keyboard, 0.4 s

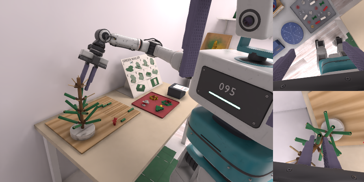R -230 339 708, -31 89 -35, 82 43 37, 22. L 120 79 196, 0 100 0, -42 0 91, 128. Base. Camera 581, 3 43 90, 100 -8 0

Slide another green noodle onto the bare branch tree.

R> d13 r7 w38 i4 e8 l9 x4
